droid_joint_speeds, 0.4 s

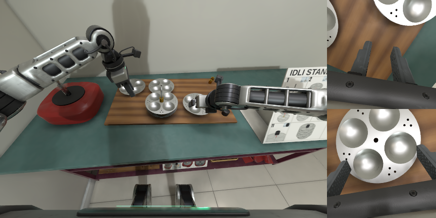R joints 76 53 -97 120 -140 70 79, 474 -191 57, 56 -1 -83, -1 -100 0, 110. L joints 73 38 -66 95 -98 93 -19, 485 140 138, 6 -20 -98, -95 -30 0, 32. Torso joints 364. Base. Head 0 50. Camera 117 0 453, 64 0 -77, 0 -100 0

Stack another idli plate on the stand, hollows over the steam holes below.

[0.20, 0.19, -0.11, -0.18, 0.63, -0.44, -1.03, 0.00, 0.18, -0.45, 0.02, -0.25, -0.11, -0.02, 0.67, 1.00, 0.002, 0.000, 0.000, 0.000, 0.00, 0.00]
